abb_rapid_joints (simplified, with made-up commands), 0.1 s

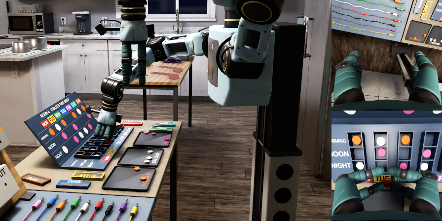R joints 83 42 -109 98 -111 64 -17, 507 -186 52, 20 -4 -98, -18 -98 0, 5, tips 19 -12 107, 19 10 107, -19 13 108, -19 -13 108. L joints 3 125 20 116 -49 93 -58, 358 312 400, 0 0 -100, 0 -100 0, 112, tips 19 66 131, 19 -66 131, -19 -66 131, -19 66 131. Torso joints 733. Base. Camera 318 1277 572, -3 -96 -26, -100 4 -1
T_ROB_R: MoveAbsJ [83.5,42.2,-108.8,97.6,-110.6,63.8,-17.0], v10, fine, tool0;
T_ROB_R: g_MoveTo 5.4;
T_ROB_R: Set_thumb [18.6,-11.6,107.4];
T_ROB_R: Set_index [18.6,10.0,106.9];
T_ROB_R: Set_middle [-18.6,13.2,108.3];
T_ROB_R: Set_ring [-18.6,-13.2,108.3];
T_ROB_L: MoveAbsJ [2.9,124.7,20.2,115.7,-48.9,92.9,-57.6], v10, fine, tool0;
T_ROB_L: g_MoveTo 111.7;
T_ROB_L: Set_thumb [18.6,66.1,131.0];
T_ROB_L: Set_index [18.6,-66.1,131.0];
T_ROB_L: Set_middle [-18.6,-66.1,131.0];
T_ROB_L: Set_ring [-18.6,66.1,131.0];
Set_torso [733.2];
Set_base [0.0,0.0,0.0];

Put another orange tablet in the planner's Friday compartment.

T_ROB_R: MoveAbsJ [83.2,47.9,-108.3,92.0,-107.3,60.9,-28.7], v300, fine, tool0;
T_ROB_R: g_MoveTo 5.0;
T_ROB_R: Set_thumb [18.6,-11.1,107.2];
T_ROB_R: Set_index [18.6,10.6,106.7];
T_ROB_R: Set_middle [-18.6,10.8,106.5];
T_ROB_R: Set_ring [-18.6,-10.9,106.4];
T_ROB_L: MoveAbsJ [2.9,124.7,20.3,115.7,-48.9,92.9,-57.6], v10, fine, tool0;
